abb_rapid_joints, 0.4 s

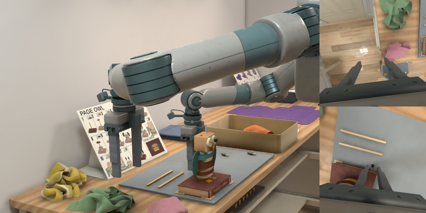R joints 48 25 -67 88 53 -90 -133, 595 -133 62, 0 0 -100, 15 -99 0, 31. L joints 67 68 -79 116 78 -84 50, 500 398 228, 0 -1 -100, 4 -100 1, 88. Torso joints 883. Base. Camera -331 1461 680, 55 -81 -20, -83 -55 -3
T_ROB_R: MoveAbsJ [48.2,25.4,-67.4,88.3,52.6,-90.1,-133.2], vmax, fine, tool0;
T_ROB_R: g_MoveTo 30.9;
T_ROB_L: MoveAbsJ [66.8,68.0,-78.9,116.0,77.8,-84.0,49.9], vmax, fine, tool0;
T_ROB_L: g_MoveTo 87.8;
Set_torso [882.9];
Set_base [0.0,0.0,0.0];

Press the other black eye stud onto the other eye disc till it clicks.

T_ROB_R: MoveAbsJ [46.9,24.6,-68.3,85.2,51.3,-87.2,-134.5], vmax, fine, tool0;
